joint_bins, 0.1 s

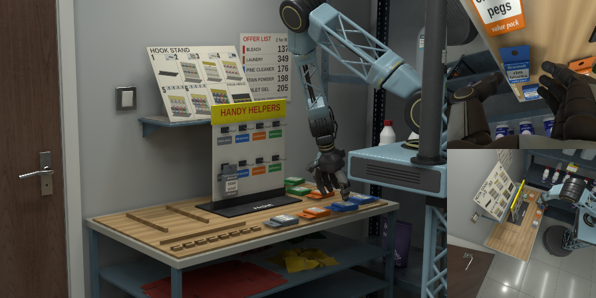R joints -21 50 -38 126 43 12 -30, 552 -202 82, 0 -35 -94, 95 -29 10, 73, tips 0 -50 175, 30 47 178, 0 47 178, -30 47 178. Torso joints 619. Base. Camera -947 1688 658, 74 -65 -17, -66 -75 0

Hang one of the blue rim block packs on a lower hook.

137 126 132 126 130 132 112 124 128 128 128 128 128 128 128 128 128 128 128 128 128 128 128 128
